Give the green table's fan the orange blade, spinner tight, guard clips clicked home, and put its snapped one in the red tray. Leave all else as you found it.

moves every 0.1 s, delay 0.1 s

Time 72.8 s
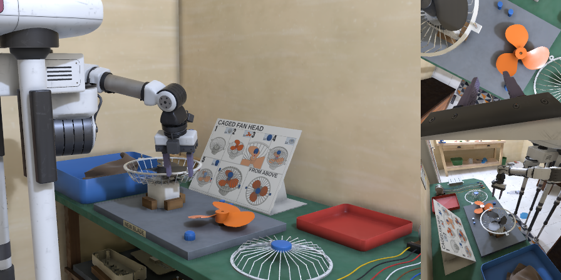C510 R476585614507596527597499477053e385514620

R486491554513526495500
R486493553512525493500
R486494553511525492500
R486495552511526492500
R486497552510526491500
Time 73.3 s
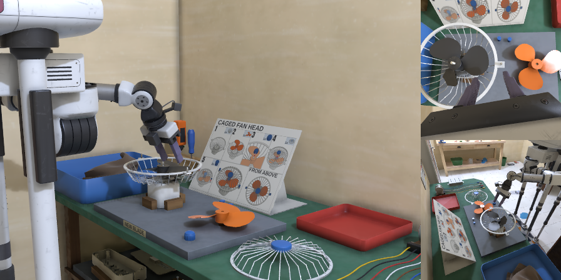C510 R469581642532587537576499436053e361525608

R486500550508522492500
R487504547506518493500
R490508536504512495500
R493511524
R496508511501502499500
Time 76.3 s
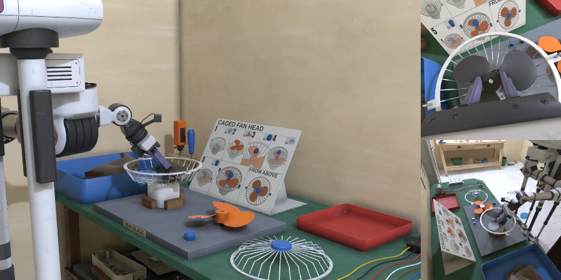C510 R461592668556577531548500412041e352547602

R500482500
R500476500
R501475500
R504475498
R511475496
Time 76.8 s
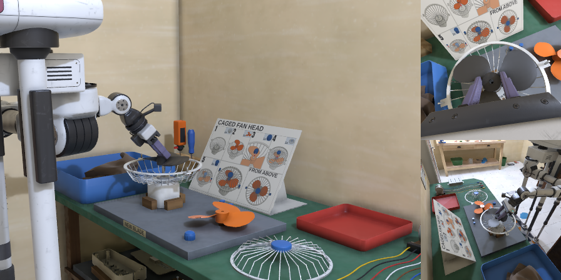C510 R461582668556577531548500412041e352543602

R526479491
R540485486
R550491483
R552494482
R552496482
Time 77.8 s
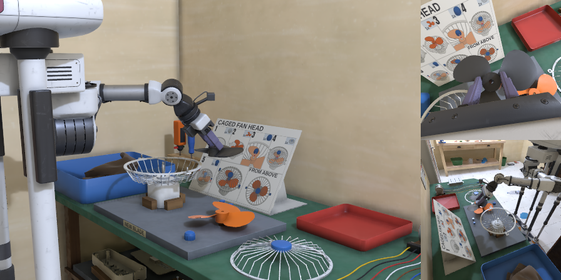C510 R506574653556577531548500412041e381530622

R552502481
R552503482
R552504482
R552504482
R552504482
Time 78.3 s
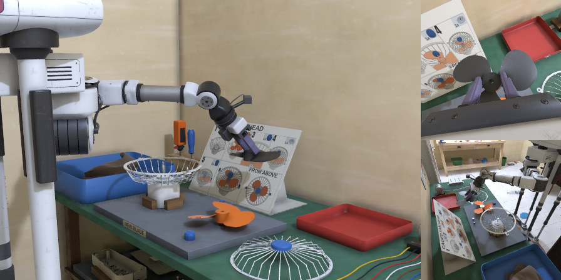C510 R534575644556577531548501412041e408529630

R552506482
R552507482499500499500
R551508482
R551510482500500500500
R551512482
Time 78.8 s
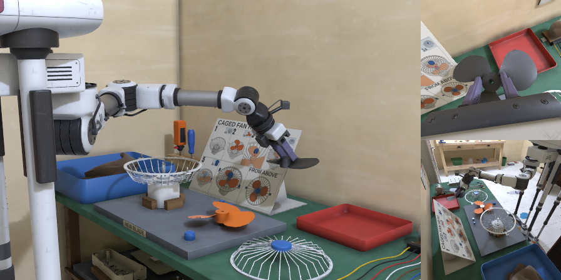C510 R561578635556577531548500412041e435531629

R550515483
R549517483
R548521484
R546525484
R542532486
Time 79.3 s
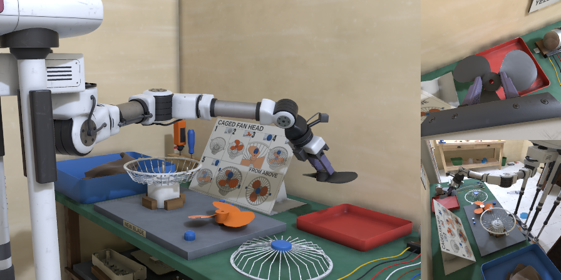C510 R587587626556577531548500412041e462537621

R537537487
R528540491
R518540494500500500500
R509532498
R503521500
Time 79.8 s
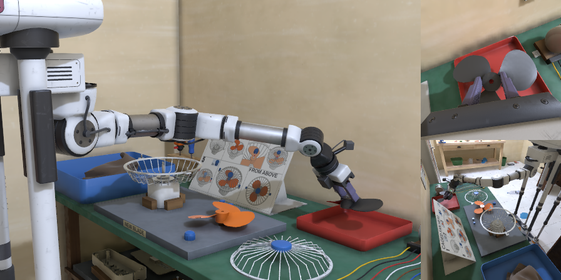C510 R602605621556576531548500412041e479548609

R500510500
hold
hold
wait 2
R500508502
R500516502499500500500
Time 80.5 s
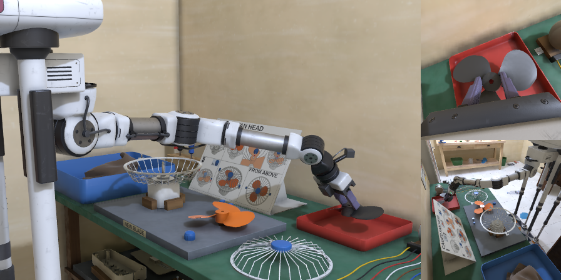C510 R602609621557576531548500412041e480551608

R500522501
R500521500
R500519500
R500515500
R500512500
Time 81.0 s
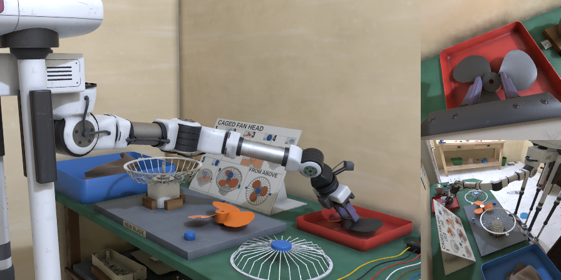C510 R602619622557577531548500412041e481556606

R500509500500500500512
R500508500
hold
hold
R500507500
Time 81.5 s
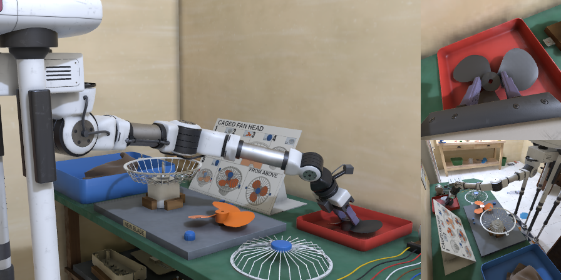C510 R602621622557576531548500412051e481558606

hold
hold
hold
hold
R500491500
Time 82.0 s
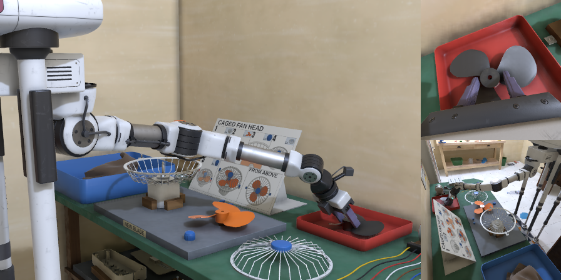C510 R602623622557577531548500412053e481558605

R498481500
R488475500e487482515
R475475499
R460479499500498500500
R450482499500497500500
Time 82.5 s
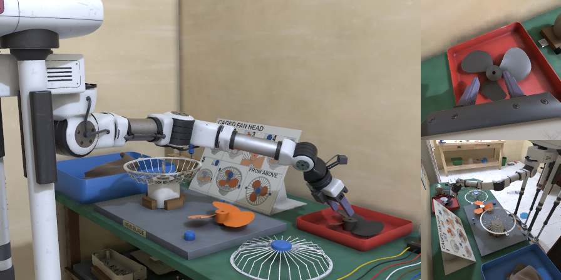C510 R595613621556577531549500413053e476552611

R444485499500496500500
R443487498500496500500
R443490498500496500500
R443491498500496500500e454489518
R442492498500496500500e454488515
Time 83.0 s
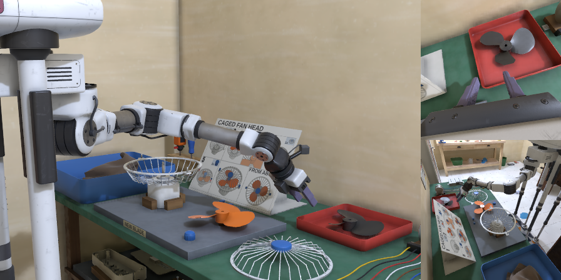C510 R567607620554576535554500416053e452546625

R442492498500496501500e453489512
R442493499500495501500e454490509
R442494499500495500500
R442496498500496500500
R442496498500496500500
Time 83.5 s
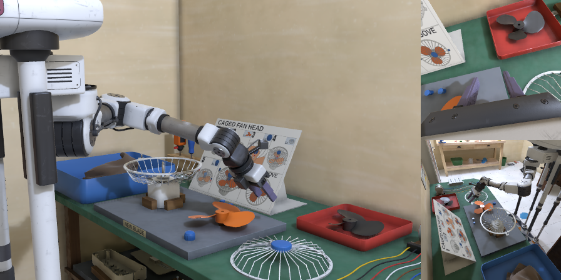C510 R537604619552576539561500421053e428541631

R443499498500496501500e449494499
R446502499500497501500e450494496
R458506499499498500500e461498494
R471510499
R486508499
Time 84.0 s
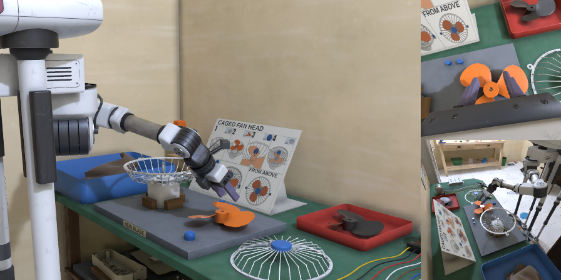C510 R511605618550576541565499424053e403539630

hold
R500501500
hold
R499501500
R499506500501499501500
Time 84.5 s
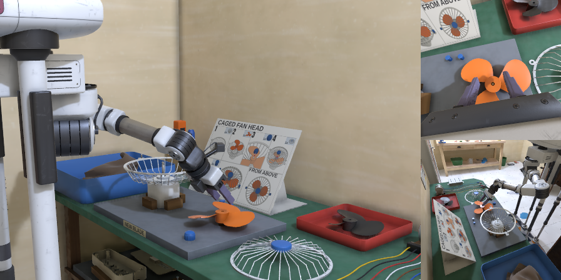C510 R509606618549577541565499424053e400540629

R498513501
R499516501
R500515500
R500513499
R500510499
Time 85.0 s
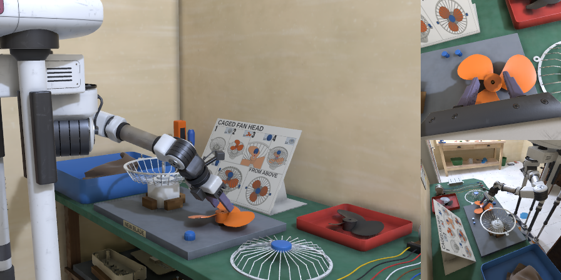C510 R508613618548577542565501424053e400544630

R500506500
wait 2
R500500500500500500460
R500500500500500500460
R500500500500500500460
hold
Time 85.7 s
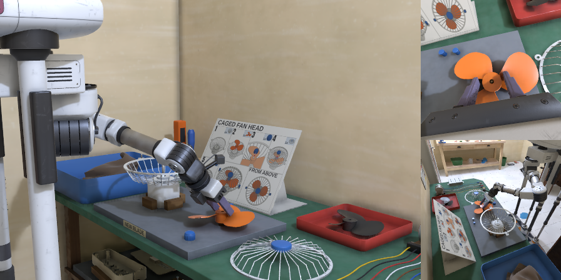C510 R508615618548577542565501424053e401546630

R500500500500500500460
R500500500500500500490
R500500500500500500490
R500500500500500500490
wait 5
R500491500e500492500
R500482500
R499476500
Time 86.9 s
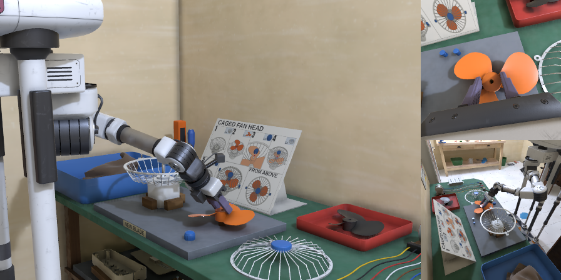C510 R508613618548577542565501424041e401545630

R498474500e498480498
R498464500e496473497
R496455500e491467495
R492448500e485464492
R489448502e480465489
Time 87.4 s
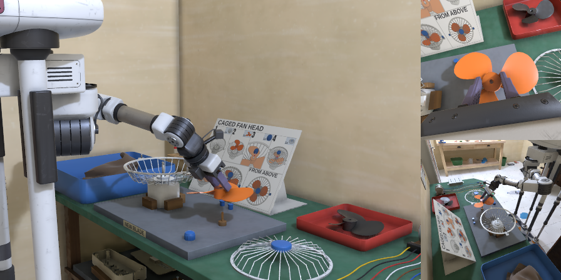C510 R507594618548577542565500424041e398533628

R485448504501500500500
R481449507
R476453512
R471459518
R466470526
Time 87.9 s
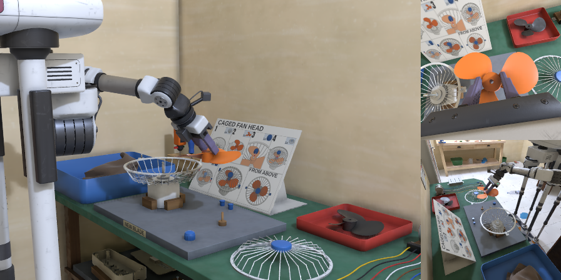C510 R497568621549577542565500424041e384518620

R463480533
R463493539
R465503542
R468511543
R470514544
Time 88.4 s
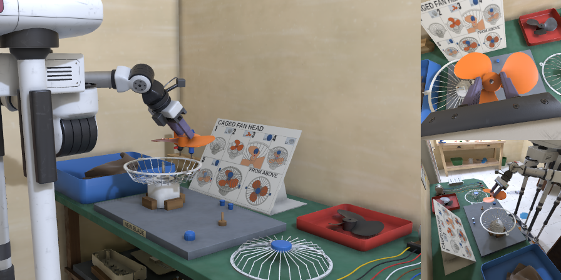C510 R479563639549577542565500424041e362522608

R472516545
R473517545
R474519543
R477521539
R482521530
